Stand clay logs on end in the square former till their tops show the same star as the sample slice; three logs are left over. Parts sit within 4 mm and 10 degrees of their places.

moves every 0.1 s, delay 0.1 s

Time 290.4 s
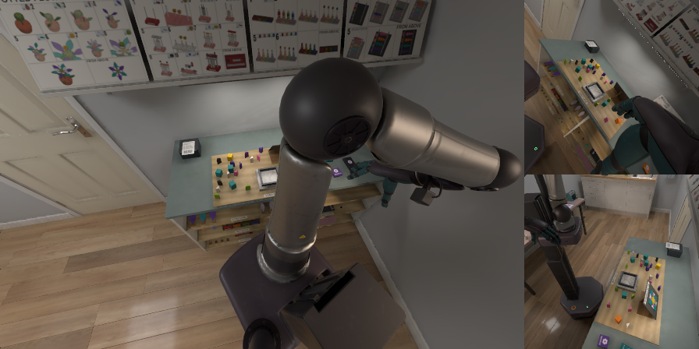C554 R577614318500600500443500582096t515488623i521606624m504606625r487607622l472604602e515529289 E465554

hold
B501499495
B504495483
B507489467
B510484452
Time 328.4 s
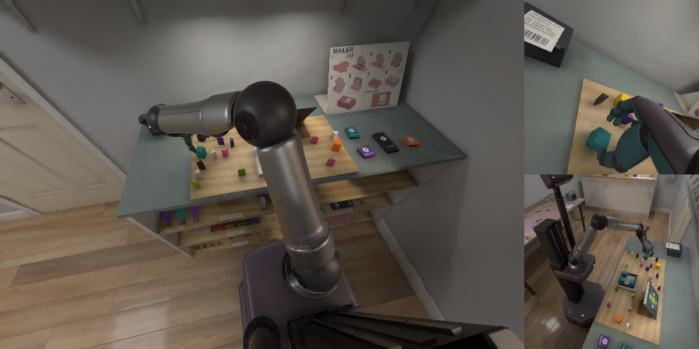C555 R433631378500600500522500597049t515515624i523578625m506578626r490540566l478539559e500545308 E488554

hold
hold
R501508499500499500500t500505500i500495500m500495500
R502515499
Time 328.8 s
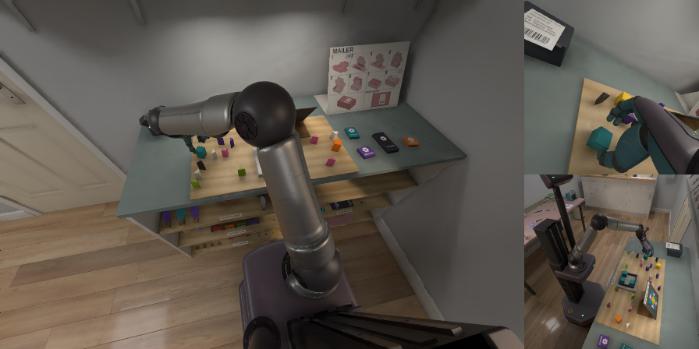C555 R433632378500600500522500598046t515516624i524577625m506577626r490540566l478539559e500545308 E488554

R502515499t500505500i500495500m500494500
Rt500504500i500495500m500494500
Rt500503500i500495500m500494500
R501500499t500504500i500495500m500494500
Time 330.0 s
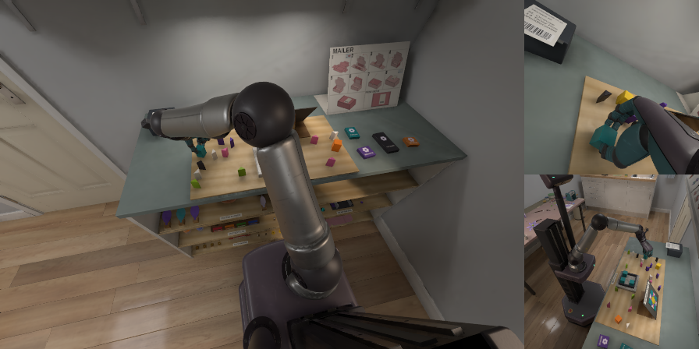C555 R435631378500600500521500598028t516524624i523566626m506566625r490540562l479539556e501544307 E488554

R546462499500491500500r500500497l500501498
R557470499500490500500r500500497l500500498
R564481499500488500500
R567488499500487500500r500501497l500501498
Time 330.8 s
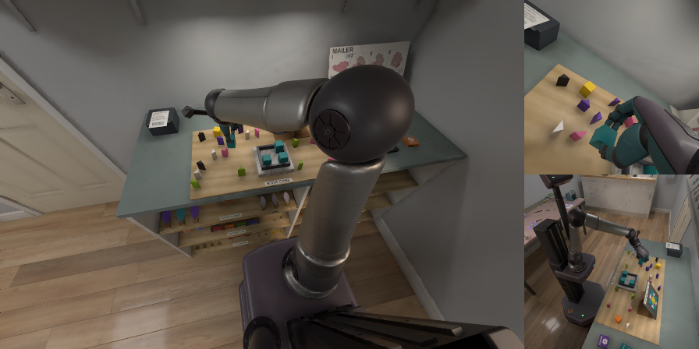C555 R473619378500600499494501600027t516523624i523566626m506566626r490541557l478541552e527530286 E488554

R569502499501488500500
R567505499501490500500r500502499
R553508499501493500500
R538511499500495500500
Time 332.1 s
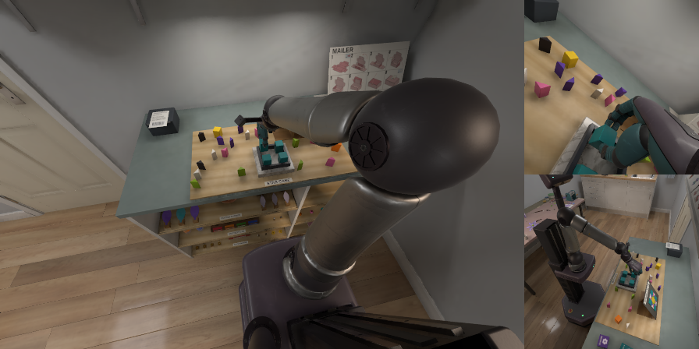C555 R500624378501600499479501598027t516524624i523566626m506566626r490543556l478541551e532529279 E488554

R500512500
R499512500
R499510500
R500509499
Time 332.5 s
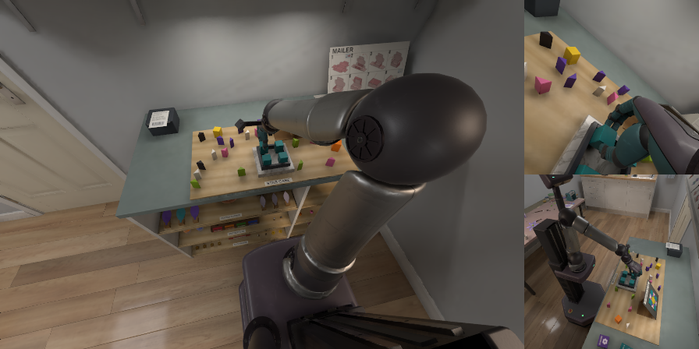C555 R500628378501600499479502598027t516523624i523566626m506566626r490543556l478541551e532529281 E488554

hold
hold
hold
hold
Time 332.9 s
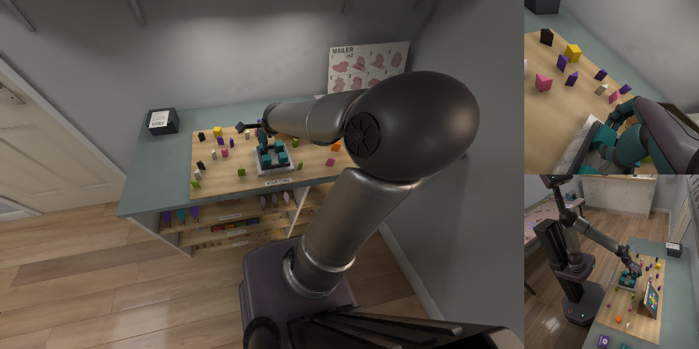C555 R500630378501600499479502598028t516523624i523566626m506565626r490543556l478541551e532529282 E488554

Rt500505499i500498499m500498499
Rt500499500i500499500m500499500
Rt500498500i500502500m500502500
Rt500496500i500504500m500504500
Rt500494500i500509500m500510500r500499502l500499501
Rt500496500i500507500m500508500r500497503l500499504
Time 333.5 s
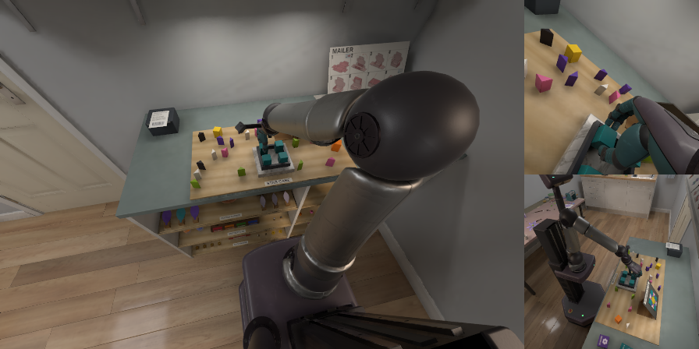C555 R500630378501600499479502598037t515518624i523571626m506571626r490543556l478541551e532529282 E488554

Rt500501500m500504499r500499505l500499503
Rr500499503l501499505
R502495500r500500502l501499504
R505487501500502500500r500500502l501499504
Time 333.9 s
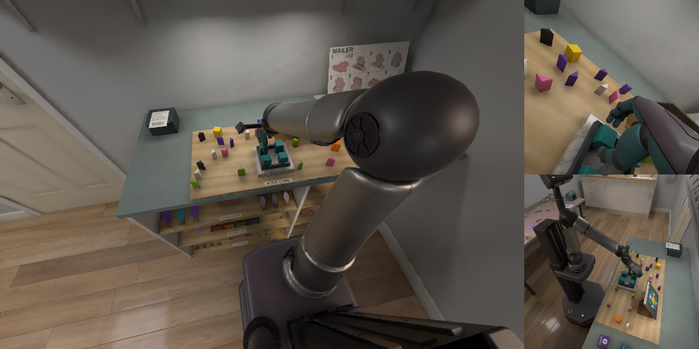C555 R500630378501600499479502598041t516519624i523575626m506575625r490541561l479539557e532529282 E488554

R518482506501507500500r500500502l500500502
R537483513501516501500r500500502
R554488520501525501500r500500502l500500501
R563493524501531501500r500500502
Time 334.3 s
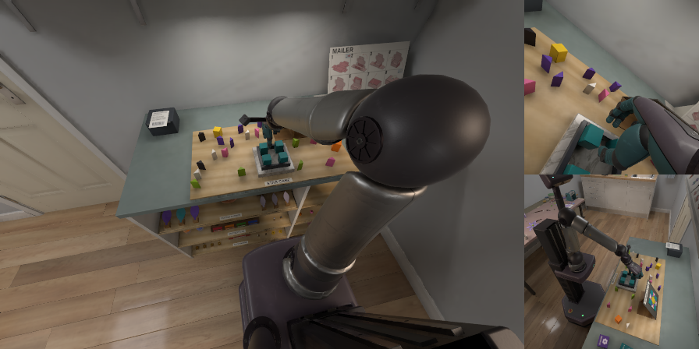C555 R509625382501600499494501600040t516519624i523575626m506575625r490541564l478539559e532529280 E488554

R565501524501534500500r500500502
R565507524501534500500e503504523
R555515520501529500500r500499501
R540520514501521500500
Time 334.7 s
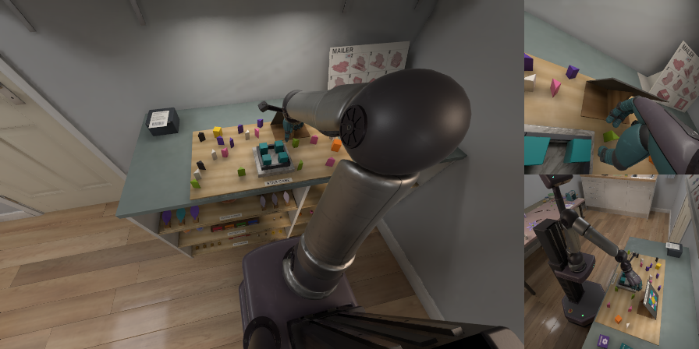C555 R530626390499600500531500595040t516519624i523575626m506575625r490540566l478539560e533530286 E488554

R523520507
R510513503500505499500
hold
hold
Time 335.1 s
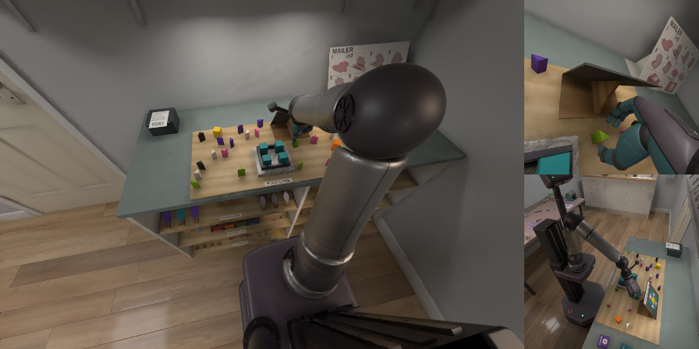C555 R535632392500600500540500592040t516519624i523575626m506575625r490540566l478539560e533532291 E488554

hold
hold
R500500499501501500500t499505500i500495500m500496500
hold
R500501498t500505500i500495500m500496500
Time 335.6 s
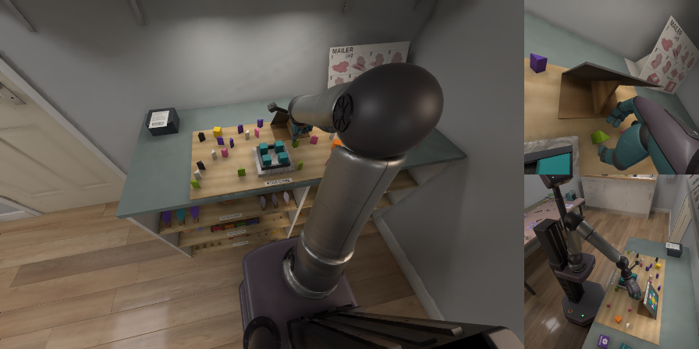C555 R535632392500600500541500591035t515522624i523572626m506572625r490540566l478539560e532532291 E488554

R500501498500501500500t500504500i500495500m500496500
R500506498t500504500i500495500m500496500
R500510499t500504500i500494500m500496500
R500510499t500504500i500494500m500496500
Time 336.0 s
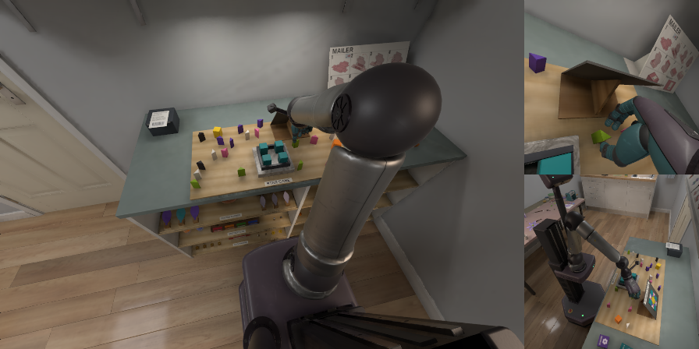C555 R535633392500600500542500591025t515527624i523565626m506567625r490540566l478539560e532532292 E488554

Rt500504500i500494500m500496500
Rt500504500i500494500m500496500
Rt500504500i500494500m500495500
Rt500505500i500494500m500495500
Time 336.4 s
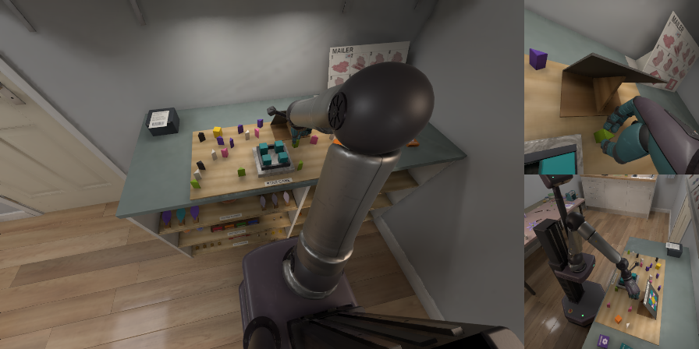C555 R535635392500600500542500591014t515531625i524558626m506562625r490540566l478539560e532532293 E488554

Rt500499500i500499499m500495500
Rt500503499i500497499m500499500
Rt501507498i499496499m500500499r500501498l501500498
Rr500500497
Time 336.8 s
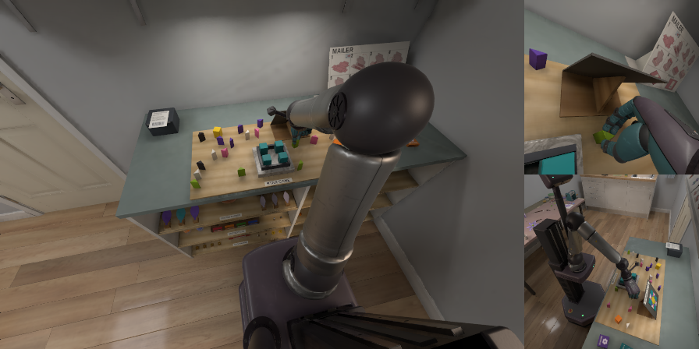C555 R535635392500600500542500591012t515531625i524556626m506559626r490540566l478539560e532532293 E488554

R501498499m500498499r500500497l501500497
R501491499r500500497
R500481499500499500500
R497466495500493500500i500498499r500501498l500501499
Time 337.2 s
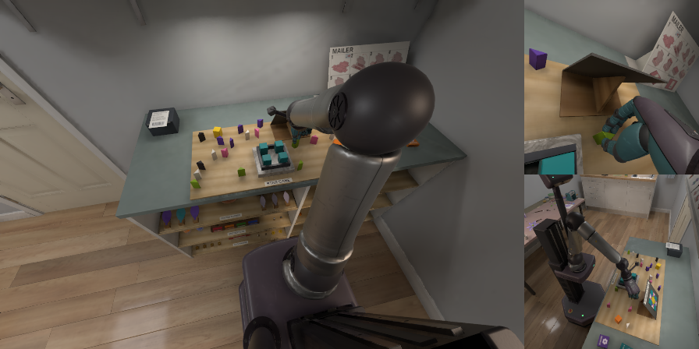C555 R535634391500600500542500591010t515533624i523555626m507560625r490540562l479539556e532532292 E488554

R492454490500486500500
R483451480500480500500
R473457470500475501500
R464471461500471500500
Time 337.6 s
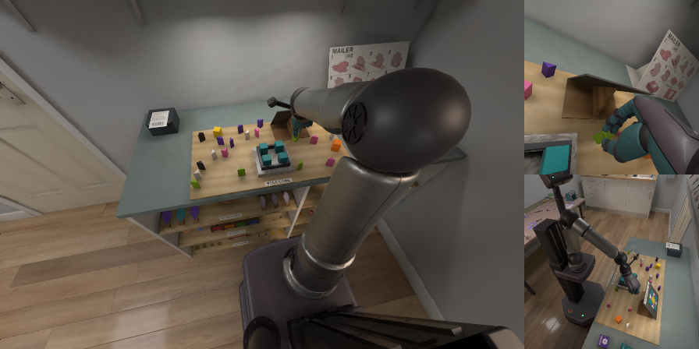C555 R531620388500600500527500596010t515533624i524555626m507560625r490541561l479540555e533529279 E488554

R460484456500470500500
R458494453500471500500
R459499455500475500500
R466503463500481501500
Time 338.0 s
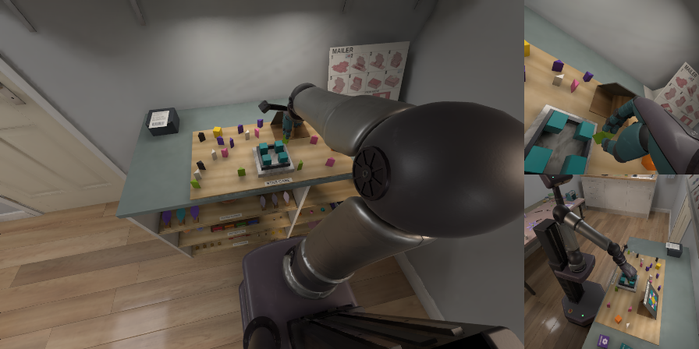C555 R518615374500600500495500600010t515533624i524555626m507560625r490541561l479540555e529528263 E488554

R476505473500488501500
R487505485
hold
hold
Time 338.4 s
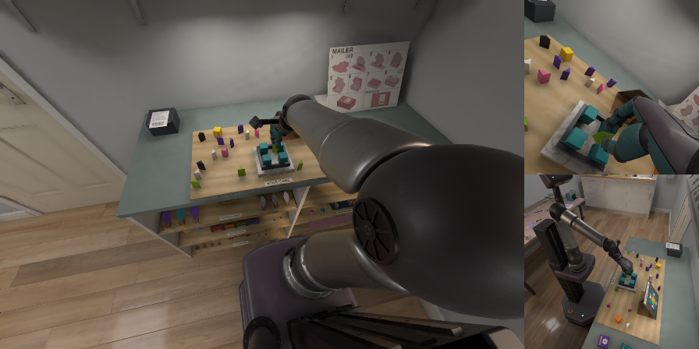C555 R511616365500600501481499598010t515533624i524555626m507560625r490541561l479540555e528529258 E488554

hold
hold
R501501499500506500500m499496499l500500499
R501501500500512500500
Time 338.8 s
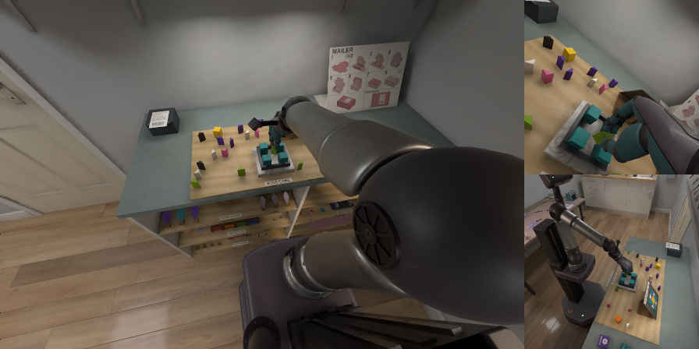C555 R510616365500600500482500598010t515533624i524555626m506560625r490541561l479540555e528529258 E488554

R500501500500516499500
R500501500500518499500
R500502500501516499500
R500504500501513499500
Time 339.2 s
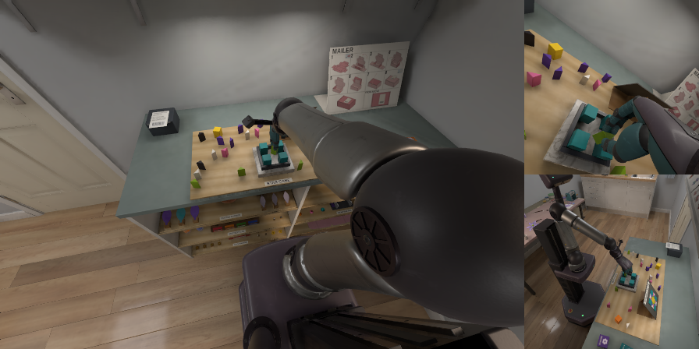C555 R510617365501600500501500600009t515533624i524555626m506560625r490541561l479540555e527529258 E488554

R501512500
R500520500
R501524500
R501524500
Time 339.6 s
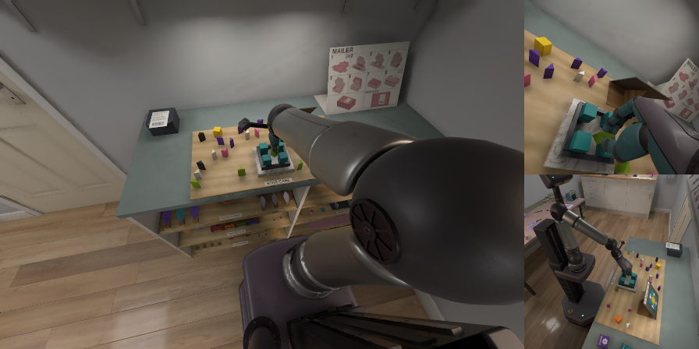C555 R510622365501600501507499600010t515533624i524555626m506560625r490541561l479540555e528528262 E488554

R500520500
R500516500
R501511500
R501508500
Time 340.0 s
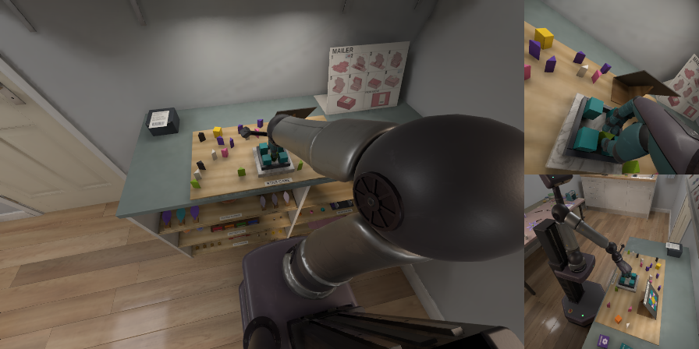C555 R510628365501600501507499600010t515533624i524555626m506560625r490541561l479540555e530528266 E488554

hold
hold
hold
Rt499505499
hold
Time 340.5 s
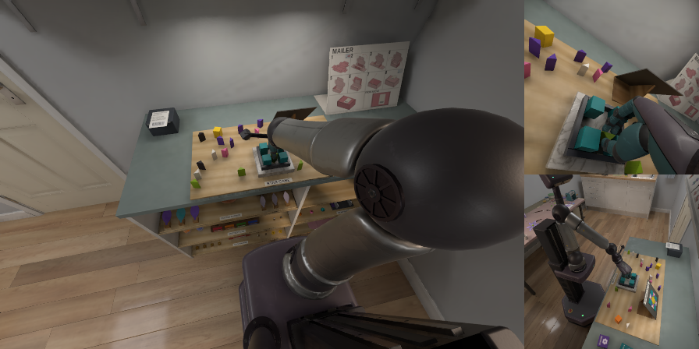C555 R510629366501600501507499600009t515533624i524555626m506559625r490541561l479540555e530528267 E488554

hold
Rt500503499i500499500m500499499
Rt501500500i500501500m500499500
Rt500498500i500502500m500502500
Rt500496500i500504500m500504500
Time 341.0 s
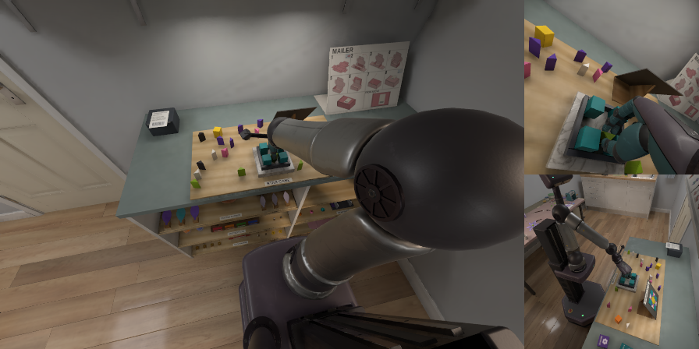C555 R510629365501600501507499600011t515532625i524555626m506560626r490541561l479540555e530528267 E488554

Rt500490500i500514500m500511500r500500501l500500501
Rt500492500m500509500r500500502l500500502
Rt500496500m500505500r500500503l500500503
Rl500500502
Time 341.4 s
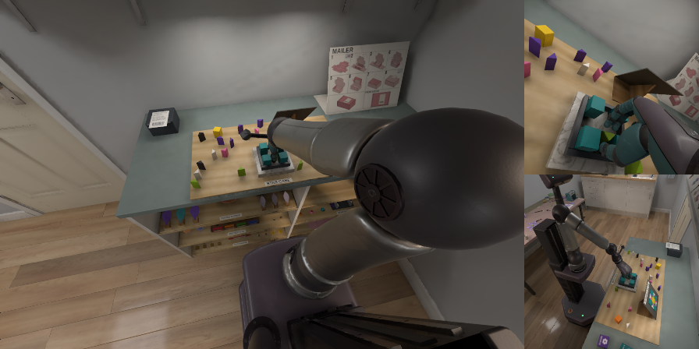C555 R510629365501600501507499600031t515523625i524568626m506570625r490541562l478540556e530528267 E488554

Rr500500502l500500502
Rr500500502
R501495500
R503486501r500499501l501499501
R514479507
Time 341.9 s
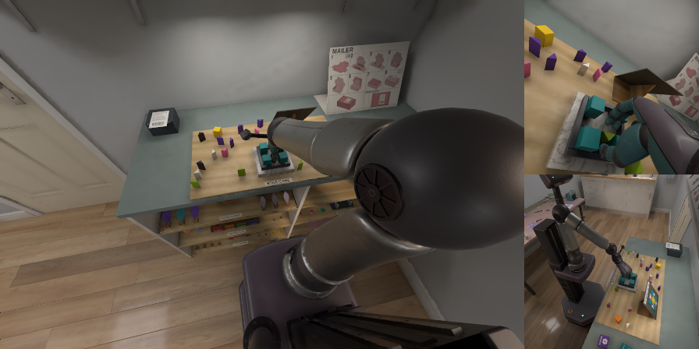C555 R510629365501600501507499600032t515523625i524570626m506570625r490541565l478540559e530528266 E488554

R530476516500501501500r500500501
R546479524
R556484530
R561490532
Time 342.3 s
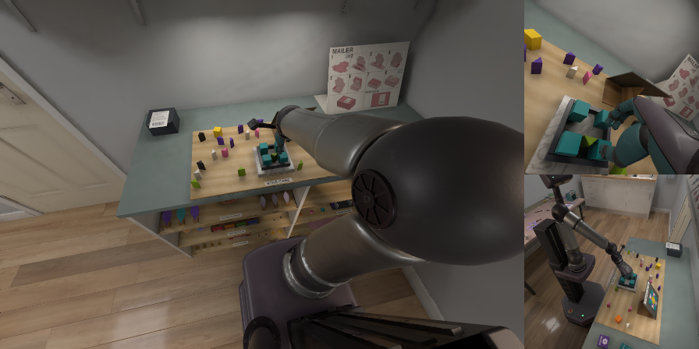C555 R520622371501600501508499600032t515523625i524570626m506570625r490540566l479539559e530528267 E488554

R562494533
R563496532
R563498532500501500500
R563500532e531507533
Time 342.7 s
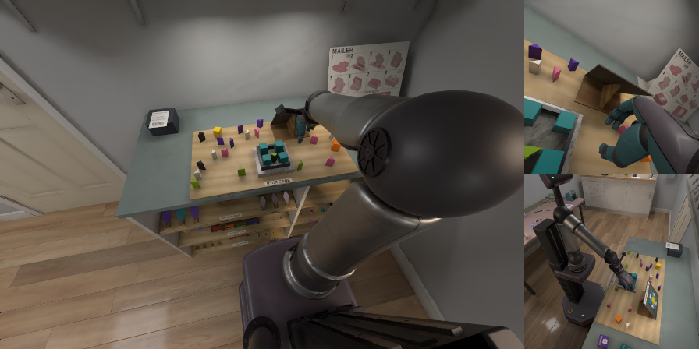C555 R540620382500600500508500600032t515523625i524570626m506570625r490540566l479539559e536529277 E488554

R562502532e535510533
R562504532e538512533
R562506532501501500500e538515533
R560512531e539518533
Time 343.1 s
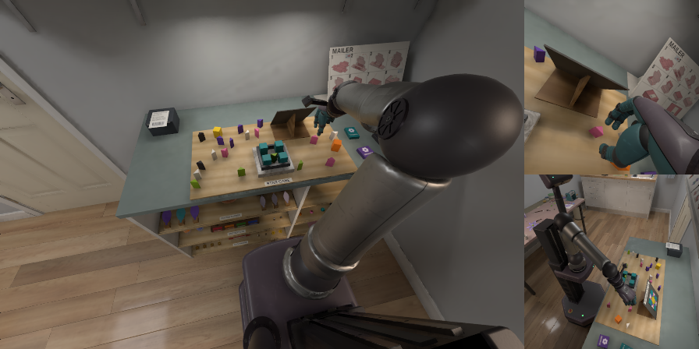C555 R560620393500600500509500600032t515523625i524570626m506570625r490540566l479539559e548532288 E488554

R557520530
R547526524
R531528516
R517523508
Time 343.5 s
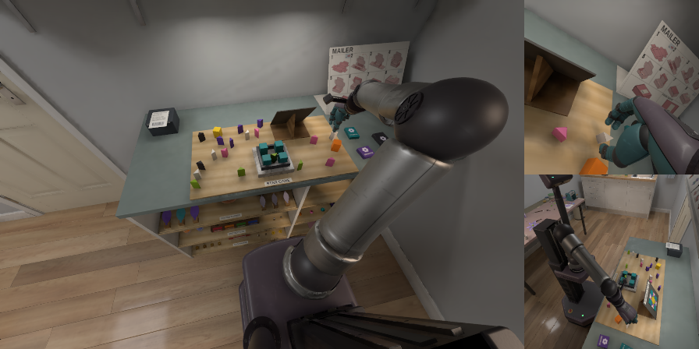C555 R578627403500600500510500600032t515523625i524570626m506570625r490540566l479539559e559539298 E488554

hold
hold
R500501499
hold
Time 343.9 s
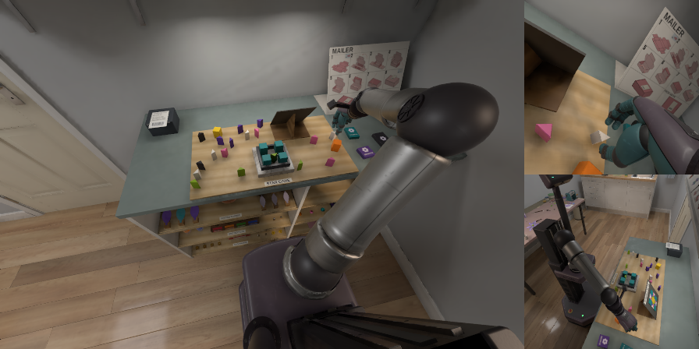C555 R581632404500600500510500600032t515523625i524570626m506570625r490540566l479539559e561541300 E488554

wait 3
R499499499
hold
hold
R499506498t500506500i500494500m500495500
R499511498499499500500
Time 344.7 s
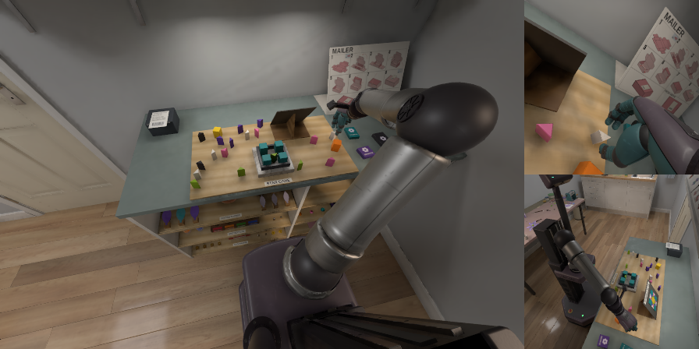C555 R580632404500600500510500600031t515524625i524569626m506570625r490540566l479539559e561541300 E488554

R499511498t500506500i500493500m500495500
R499506499t500505500i500493500m500495500
Rt500505500i500493500m500495500
Rt500505500i500493500m500495500
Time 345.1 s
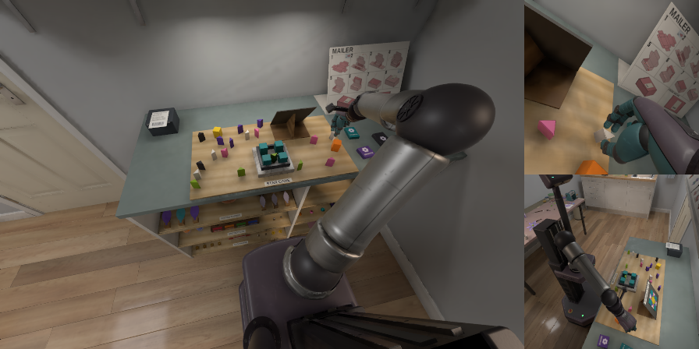C555 R580635404500600499509501600015t515531625i524560626m506563626r490540566l479539559e562542301 E488554

Rt500501500i500498500m500495500
Rt500504499i499497499m500499499
Rt501507498i499496499m500499499r500500498l500500499
R500498499i499496499r500500497l500500498
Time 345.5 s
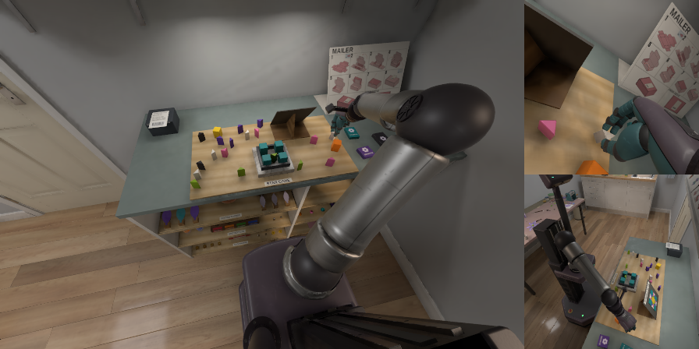C555 R580635404500600499509501600012t515532625i524557626m506560626r490540566l479539559e562542301 E488554

R500489498m500498499l500500497
R498478497501503500500m500497499r500500497
R489463493501510500500
R477454488500518500500r499501498l500501498
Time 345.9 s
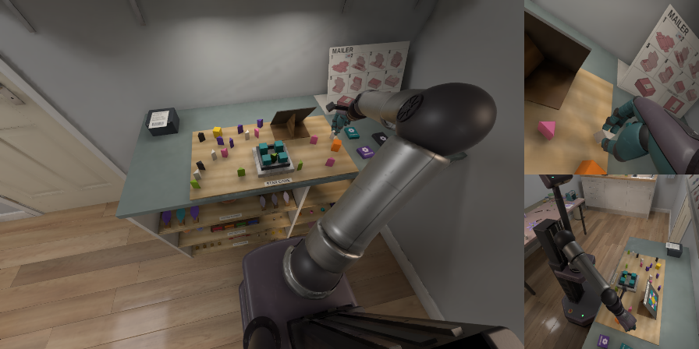C555 R580631404500600500511500599011t515533625i524557626m506560626r491540562l479539556e558539299 E488554

R461454481500525500500
R450462475500531500500
R444474471501535500500
R443483469501538499500
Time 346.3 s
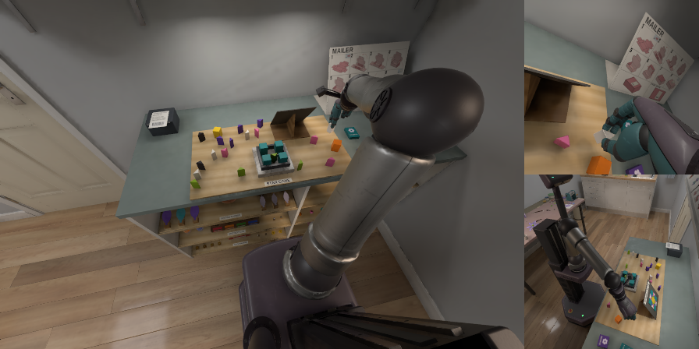C555 R567618398500600500538500592011t515533625i524557626m506560626r490541561l478540555e538532290 E488554

R441490469501540499500
R440494468500541499500
R439497467501541498500
R438498467500540498500e487501503
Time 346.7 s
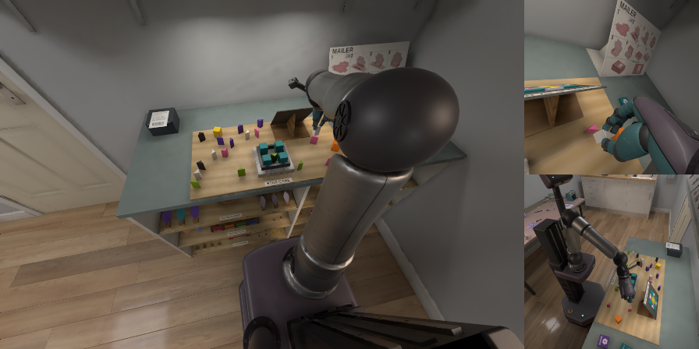C555 R548615388500600500575500567011t515533625i524557626m506560626r490541561l478540555e529530284 E488554

R437500467500537498500
R437501467500533499500
R446503472499526499500
R459505478499518499500
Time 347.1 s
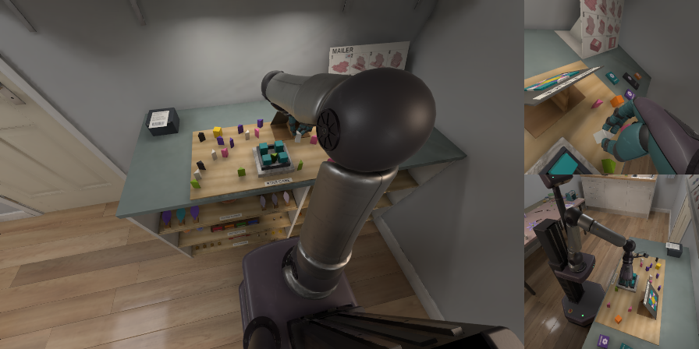C555 R527614377502600502595498531011t515533625i524557626m506560626r490541561l478540555e525531286 E488554

R475505486
hold
hold
hold
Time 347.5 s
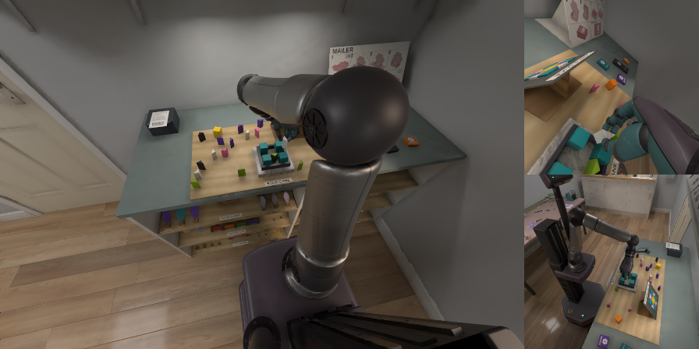C555 R519616373503600501598497520011t515533625i524557626m506560626r490541561l478540555e523531288 E488554

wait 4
R502500499
hold
hold
hold
